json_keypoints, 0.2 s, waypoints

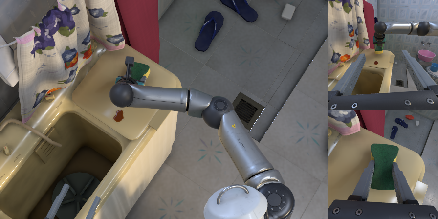R 565 -337 61, 20 -54 -81, -94 -35 0, 37. L 444 75 246, 20 -98 -10, -97 -21 12, 80. Camera 136 180 1664, 17 -28 -94, -83 -56 1
{"right": {"points": [540.6, -271.4, 158.8, 591.1, -326.8, 60.9, 538.1, -346.7, 61.2]}, "left": {"points": [420.6, 191.7, 258.4, 395.6, 64.3, 251.9, 492.7, 85.1, 240.4]}}

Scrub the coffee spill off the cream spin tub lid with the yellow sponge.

{"right": {"points": [525.4, -250.5, 162.0, 585.7, -293.1, 63.7, 541.5, -323.5, 64.4]}, "left": {"points": [420.6, 191.6, 258.5, 395.6, 64.2, 251.9, 492.7, 85.0, 240.3]}}
